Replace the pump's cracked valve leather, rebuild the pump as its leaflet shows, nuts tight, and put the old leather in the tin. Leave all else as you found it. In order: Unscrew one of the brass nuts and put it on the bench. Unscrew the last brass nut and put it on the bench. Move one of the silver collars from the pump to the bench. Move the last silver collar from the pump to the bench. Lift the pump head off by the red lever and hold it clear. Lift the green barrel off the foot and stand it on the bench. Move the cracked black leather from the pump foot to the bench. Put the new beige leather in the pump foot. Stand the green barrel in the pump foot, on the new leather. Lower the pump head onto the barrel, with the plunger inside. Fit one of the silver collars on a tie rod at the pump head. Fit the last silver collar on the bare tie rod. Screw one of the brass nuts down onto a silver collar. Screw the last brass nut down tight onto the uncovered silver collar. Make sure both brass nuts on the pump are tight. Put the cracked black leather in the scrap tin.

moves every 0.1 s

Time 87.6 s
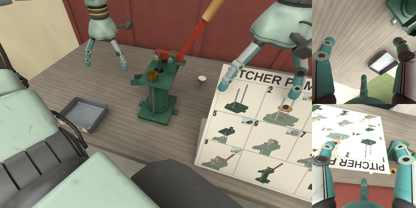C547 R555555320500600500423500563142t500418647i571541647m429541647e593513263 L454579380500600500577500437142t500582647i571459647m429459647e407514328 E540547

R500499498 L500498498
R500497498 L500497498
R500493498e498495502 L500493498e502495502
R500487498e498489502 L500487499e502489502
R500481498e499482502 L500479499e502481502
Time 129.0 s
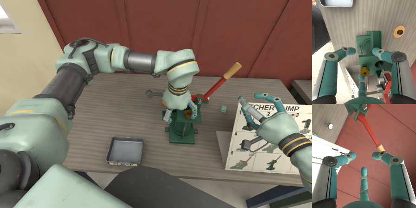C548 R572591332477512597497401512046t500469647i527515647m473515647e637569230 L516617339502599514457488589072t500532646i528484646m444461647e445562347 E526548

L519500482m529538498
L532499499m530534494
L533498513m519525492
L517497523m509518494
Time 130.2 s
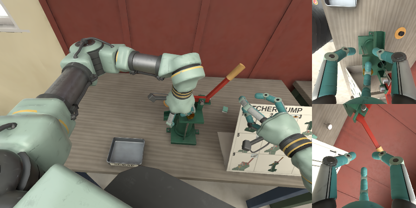C548 R573591331477512597497401512046t500469647i527515647m473515647e639569228 L520616336501599514454488588040t500532646i528484646m480499642e451562346 E526548

L537498506t500498500i498501500m501487503
L528500513497497500500i497501499m495491505
L520500514493491500500t500492498i489506496m497501503
L513499511490487500500t500484494i480511491m505512497
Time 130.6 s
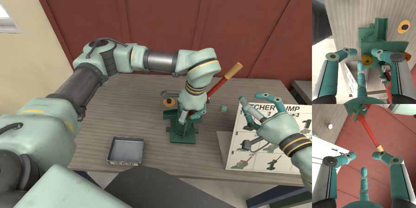C548 R573591332477512597497401512046t500469647i527515647m473515647e638569230 L529616339500600509451492587032t500527645i521488644m488483643e459562348 E526548

L508498508490485500500t500479491i475515487m514519490
L503498505492489499500t500504502i506497503m490498503
L501497504496493499500t500507504i512493506m484497505
Lt500508504i513491506m481498505
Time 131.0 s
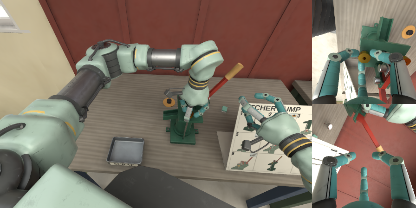C548 R573591331477512597497401512046t500469647i527515647m473515647e638569229 L531616340500600500441499580035t500526646i522488646m481482646e462563346 E526548

Lt500504502i507495503m485503503
Lt500501500i501499500m496504500
Lt500499499i498501499m501503499
Lm504501499
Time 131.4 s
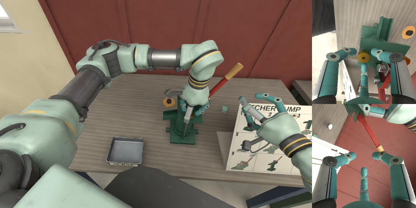C548 R573591331477512597497401512046t500469647i527515647m473515647e638569229 L531616340499600500440499580042t500528647i525486647m474486647e461563346 E526548

Lt500499500
hold
hold
L498500499
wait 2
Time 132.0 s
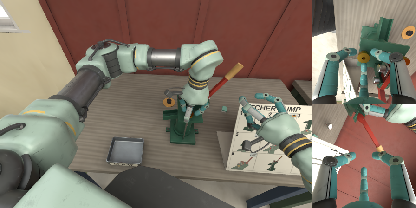C548 R573591331477512597497401512046t500469647i527515647m473515647e638569229 L531616340499600500440499580039t500527647i524486646m476486646e461564346 E526548

hold
L499499499502503500500t500503500i502499500m498499500
L499499499505506500500t500505500i503498500m496498500
L498500499507509500500t500504500
L498501498508510499500m498499500
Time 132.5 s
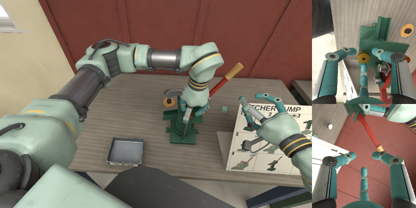C548 R573591331477512597497401512046t500469647i527515647m473515647e638569229 L531616340500600505445496583046t500532647i527485646m473484646e461563346 E526548

L497504498508510500500
L494505499507509500500
L485503506505507500500
L473501514
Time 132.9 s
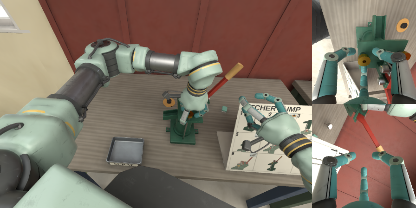C548 R573591331477512597497401512046t500469647i527515647m473515647e638569229 L530618340500599512453489588047t500532647i527484646m472484647e460562346 E526548

L461499515
L454499508
L462498488m507504498
L478498470m511502498
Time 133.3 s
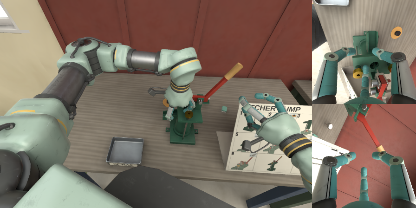C548 R573591331477512597497401512046t500469647i527515647m473515647e638569229 L516618343501599514454488588051t500532647i527484646m464486647e446561346 E526548

L507499467m510501499
L530501478m509494500
L540501497m504492501
L535501511m496490502
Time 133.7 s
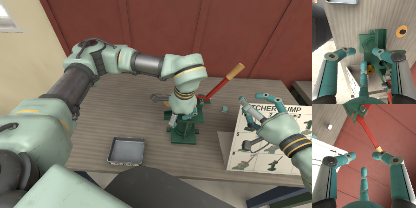C548 R573590331477512597497401512046t500469647i527515647m473515647e639569230 L521617336502599514455488588039t500532647i527484646m483490644e455562347 E526548

L515501521m492494503
L494499524m491497502
L471499519m494501501
L458498508m498502500
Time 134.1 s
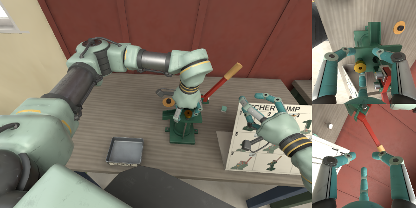C548 R573591331477512597498401512046t500469647i527515647m473515647e637568229 L523618343501599514455488589053t500532647i527484646m468476648e452561346 E526548

L463497487m503506499
L481498470m503506499
L511498470
L532499482
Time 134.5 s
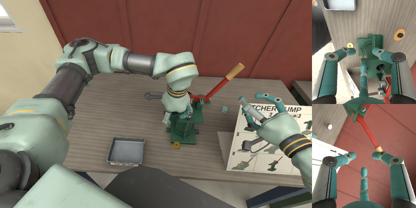C548 R573590331477512597497401512046t500469647i527515647m473515647e639569229 L516617337501599514455488589048t500532647i527484646m471483647e448562347 E526548

L539499501m501501500
L531498513
L510498520
L491497521
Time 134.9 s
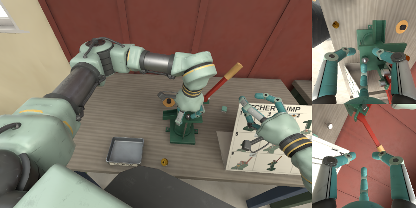C548 R573591331477512597497401512046t500469647i527515647m473515647e637569229 L526617339500599513455488589047t500532647i527484646m472484647e457561347 E526548

L471498516
L461498507
L467498488
L483498472
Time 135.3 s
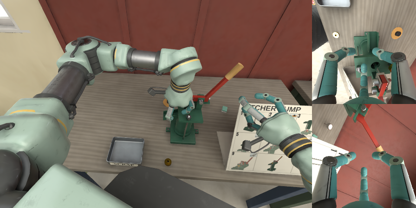C548 R573591331477512597497401512046t500469647i527515647m473515647e638569229 L517617343501599514455488588047t500532647i527484646m472484647e447561346 E526548

L510498472
L530499483
L536499500
L529499512
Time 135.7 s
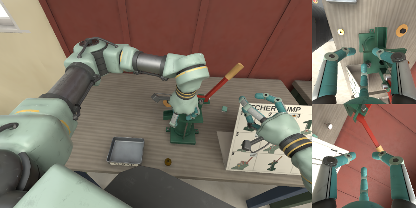C548 R573591331477512597497401512046t500469647i527515647m473515647e638569229 L523617336501599514455488589047t500532647i527484646m472484647e455561347 E526548

L510498520
L492498521
L472498516
L461499507
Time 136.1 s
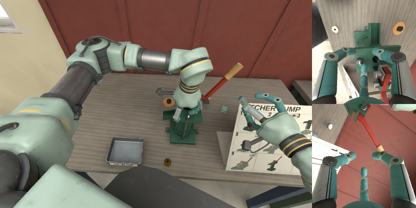C548 R573591331477512597497401512046t500469647i527515647m473515647e638569229 L523617343501599513455488588047t500532647i527484646m472484647e453561347 E526548

L467499488
L483499472
L510499472
L530499483
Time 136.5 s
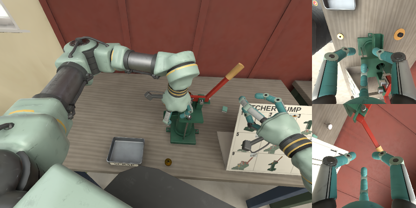C548 R573590331477512597497401512046t500469647i527515647m473515647e639569229 L516617337501599514455488589047t500532647i527484646m472484647e448561347 E526548

L536499500
L529499512
L510498520
L491498522
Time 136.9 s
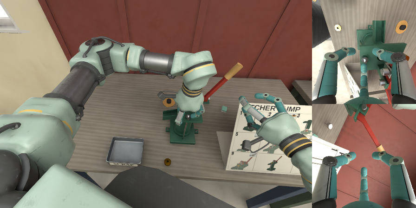C548 R573591331477512597497401512046t500469647i527515647m473515647e638569229 L526617339500599513455488589047t500532647i527484646m472484647e457561347 E526548

L471498516
L461499507
L467499488
L483499472
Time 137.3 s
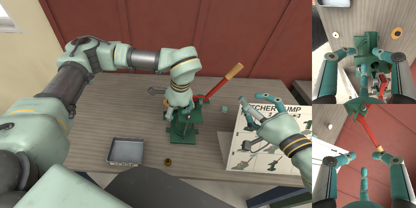C548 R573591331477512597497401512046t500469647i527515647m473515647e638569229 L516617343501599514455488588047t500532647i527484646m472484647e447560346 E526548

L510499471
L530499482500499500500t500496500i497502500m504502500
L536498497496495500500t500494498i494504498m507504498
L531497506492490500500t500497500i498501500m503501500
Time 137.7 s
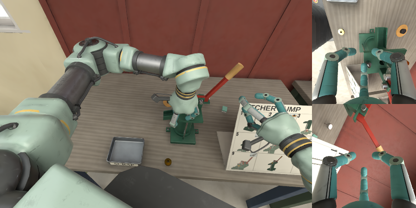C548 R573591331477512597497401512046t500469647i527515647m473515647e638569229 L523617336501599513454489588041t500529646i525486646m475486646e454561347 E526548

L523496510490487500500t500494498i492504497m508504497
L518496510490487500500t500487495i484509493m516509493
L512497507493491499500t500498499i497502499m504502499
L506498504496495499500t500505502i506497503m494497503
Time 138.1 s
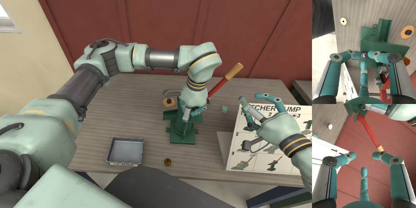C548 R573591331477512597497401512046t500469647i527515647m473515647e638569229 L530616339500600502441499581017t500519643i514492642m487492642e461563346 E526548

hold
hold
L499498499500500500500
hold
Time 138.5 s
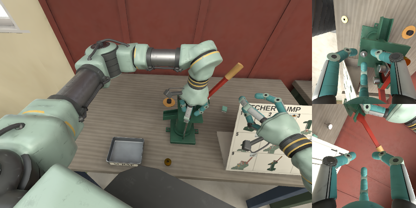C548 R573591331477512597497401512046t500469647i527515647m473515647e638569229 L531616340500600500440500580038t500527646i524487646m477487647e461563346 E526548

hold
L499493500
L496488500
L485487499
L470491498m499499500
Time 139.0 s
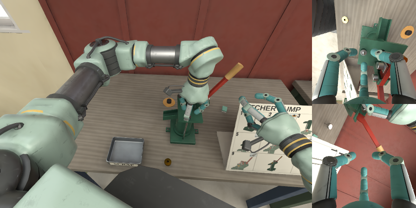C548 R573591331477512597497401512046t500469647i527515647m473515647e638569229 L530613340500600500440500580038t500527646i524486646m477487647e460561346 E526548

L453499494e456506501
L445507490e451513498
L455525481e460523496
L474541474e479533494
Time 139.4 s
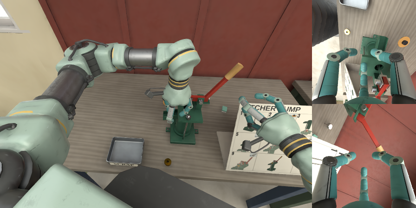C548 R573591331477512597497401512046t500469647i527515647m473515647e638569229 L514615337500600501440500580039t500527646i524487646m476486647e445564346 E526548

L490555468
L498558466
L500559465
L500558465
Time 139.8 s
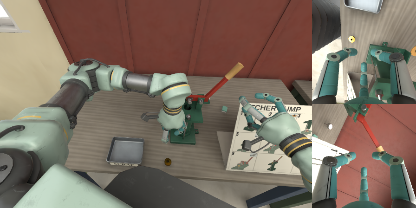C548 R573590331477512597497401512046t500469647i527515647m473515647e638568229 L512632327500600500440500580039t500527646i524487646m476486647e444578343 E526548

L499557466
L498554469e506536486
L498544474e506524490
L499533480e505516493
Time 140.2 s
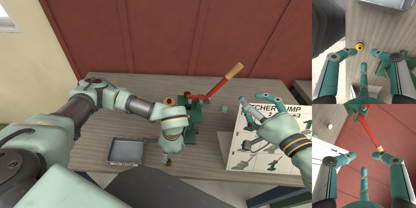C548 R573590331477512597497401512046t500469647i527515647m473515647e638568229 L512653315500600500440500580039t500527646i524486646m476486647e446591339 E526548

L500517489
hold
L499501498
hold
hold
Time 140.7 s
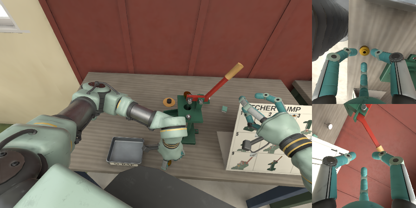C548 R573591331477512597497401512046t500469647i527515647m473515647e638569229 L512658313500600500440500580039t500527646i524486646m476486647e447593338 E526548

L498507500t500498499i497501499m503502499
L498515500t500495498i493504497m508505497
L498520500t500499500i498501499m503502499
L498518500t500497499i496503498m505503498
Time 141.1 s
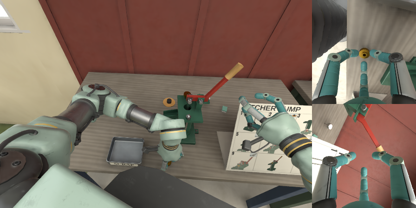C548 R573591331477512597497401512046t500469647i527515647m473515647e638569229 L512662313500600500440500580030t500524645i520489645m481489645e446596336 E526548

L498512500t500498502i499500502m501501502
L499507499
L499503499500499500500t500498501i499500502m497498502
Lt500496500i497502501m497498500
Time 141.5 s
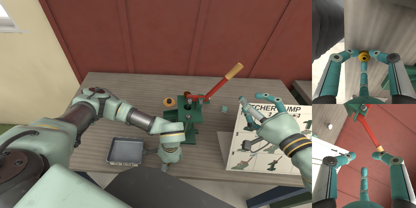C548 R573591331477512597497401512046t500469647i527515647m473515647e638569229 L512666313500600500440500580028t500523647i519489647m481489647e446597335 E526548

L499501499t500496498i497502498m504502498
Lt500493497i493505496m510506496
Li493504496
hold
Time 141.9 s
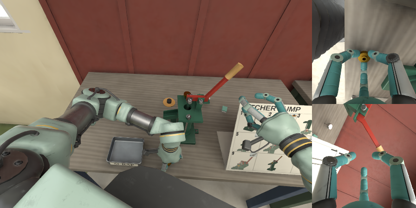C548 R573591331477512597497401512046t500469647i527515647m473515647e638569229 L512666313500600500440500580024t500520646i517491645m482489646e446598335 E526548

L499498499m508505497
L498496499
L498493500
L499490500
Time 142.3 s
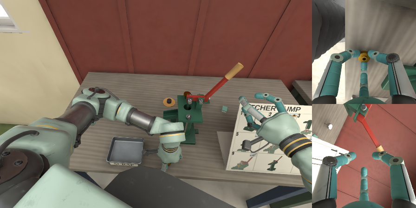C548 R573591331477512597497401512046t500469647i527515647m473515647e638569229 L511665313500600500440500580024t500520646i517491645m482489646e446597335 E526548

L500486500
L500484499
L499482499
L499482499
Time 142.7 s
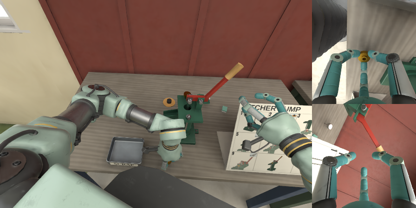C548 R573591331477512597497401512046t500469647i527515647m473515647e638568229 L512661313500600500440500580024t500520646i517491645m482489646e446595337 E526548

L499486499
hold
hold
hold
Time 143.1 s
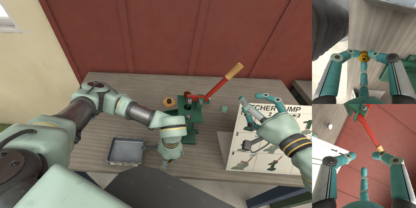C548 R573591331477512597497401512046t500469647i527515647m473515647e638568229 L512658313500600500440500580024t500520646i517491645m482489646e446593338 E526548

R494501498498498503500i499500500m501499500 L498496499495499500500
R489503498496496506500t500504499i494497498m506497498 L496493498490498500500
R484505497493494509500t500501500i499500500m501500500 L494490498485497499500
R481506497492494510500 L493488498483496499500
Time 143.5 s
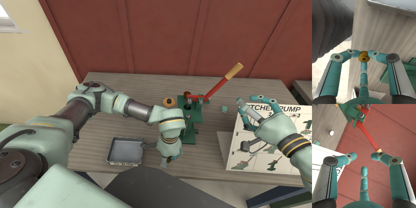C548 R570592331473515595502401516040t500471646i524514646m476514646e638569230 L511656312500600491438507578024t500520646i517491645m482489646e443593337 E526548

R479507496491493512500i502501501 L493487497481495498500
R476508495490493513500e499497509 L493485497479494497500i494502498m508506496
R475509494489492514500m499500500 L494483497478494495500
R474509494488492515500 L493481498477493494500
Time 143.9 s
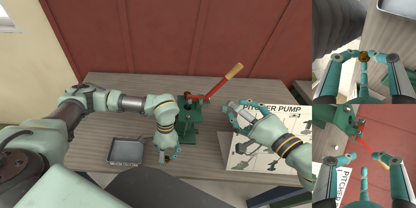C548 R563595329463521590515405528043t500470646i526515647m475515646e638568232 L509651311505595468434527570024t500520646i517491646m482490646e436594336 E526548

R473509494487491516500 L493480499476492493500
R472509493487491517500 L492479499476490493500
R471509493487491517500 L493477501476489492500
R470509492487491518500 L493476502476488490500
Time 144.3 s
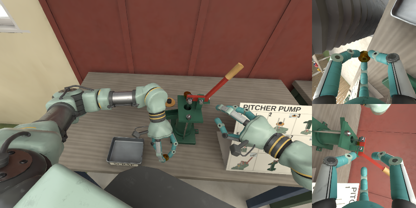C548 R552599327448526581530417546044t500470646i526515647m474515646e637569235 L507643310519579442431553549024t500520646i517491646m482490646e427595333 E526548

R470508492486491519500 L493474503476487489500
R469508491486491519500 L492474504477486488500
R469507491486491519500 L492473505478485488500
R470507491486491519500 L492473506479485487500
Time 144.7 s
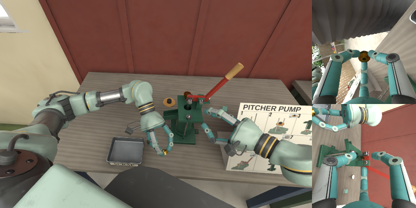C548 R541602324434525571541434563044t500470646i526515647m474515646e635573239 L505634311540557428434572521024t500520646i517491646m482490646e418598327 E526548

R470506491486491520500 L492473507481484487500
R471506491486492520500 L491473508482483487500
R471505491486492519500 L491473509484482487500
R473505491486492518500 L491473510485482488500
